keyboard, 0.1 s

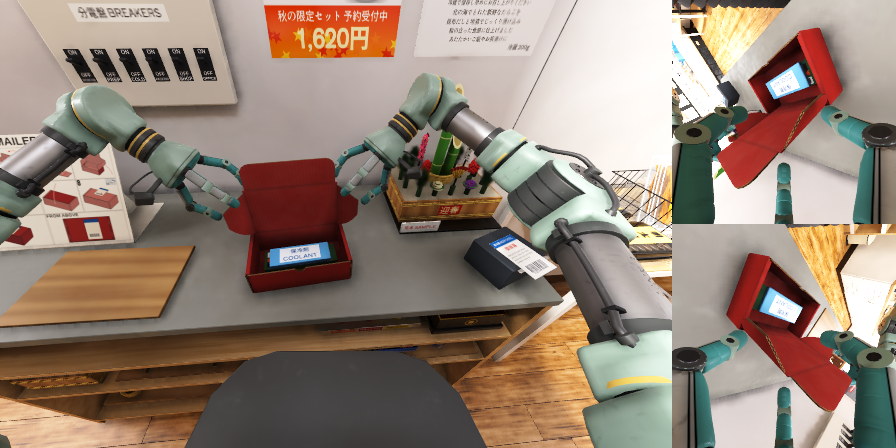R 32 300 456, -65 72 -24, -73 -68 -9, 92, tips 0 -54 146, 46 27 147, -47 27 147. L -227 299 410, 69 72 0, -71 68 -16, 92, tips 0 55 146, 47 -27 147, -47 -27 147. Base. Head 0 42. Camera 498, 0 67 74, 100 0 0

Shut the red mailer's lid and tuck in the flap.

R> a5 f1 s8 L> d6 f1 s5 x1
